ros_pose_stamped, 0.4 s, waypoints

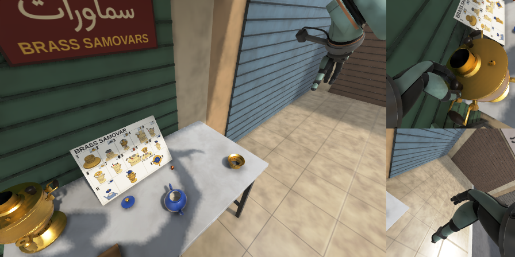R 520 -438 577, 0 -1 -100, 50 -87 1, 81, tips 13 -10 103, 18 89 104, 3 90 105. L 401 636 244, -2 0 -100, -100 2 2, 27, tips 12 -20 105, 21 -60 105, 6 -59 105. Base. Camera 111 -7 743, 80 -9 -60, -10 -99 1
right_pose: {position: {x: 0.5199, y: -0.4379, z: 0.5774}, orientation: {x: 0.966, y: 0.259, z: 0.001, w: 0.003}}
right_gripper: {position: 0.0806}
right_thumb: {thumb_x: 0.0126, thumb_y: -0.0104, thumb_z: 0.1033}
right_index: {index_x: 0.0178, index_y: 0.0890, index_z: 0.1043}
right_middle: {middle_x: 0.0034, middle_y: 0.0896, middle_z: 0.1053}
left_pose: {position: {x: 0.4015, y: 0.6355, z: 0.2439}, orientation: {x: 0.699, y: -0.715, z: -0.005, w: 0.007}}
left_gripper: {position: 0.0269}
left_thumb: {thumb_x: 0.0124, thumb_y: -0.0197, thumb_z: 0.1046}
left_index: {index_x: 0.0212, index_y: -0.0595, index_z: 0.1048}
left_middle: {middle_x: 0.0058, middle_y: -0.0589, middle_z: 0.1051}
base: {forward: 0.0000, left: 0.0000, turn_left: 0.000}

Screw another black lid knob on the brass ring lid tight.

right_pose: {position: {x: 0.5196, y: -0.4391, z: 0.5771}, orientation: {x: 0.966, y: 0.259, z: 0.001, w: 0.002}}
right_thumb: {thumb_x: 0.0126, thumb_y: -0.0103, thumb_z: 0.1033}
left_pose: {position: {x: 0.4015, y: 0.6317, z: 0.2441}, orientation: {x: 0.916, y: -0.402, z: 0.000, w: 0.006}}
left_gripper: {position: 0.0281}
left_thumb: {thumb_x: 0.0125, thumb_y: -0.0195, thumb_z: 0.1047}
left_index: {index_x: 0.0200, index_y: -0.0593, index_z: 0.1048}
left_middle: {middle_x: 0.0058, middle_y: -0.0599, middle_z: 0.1051}
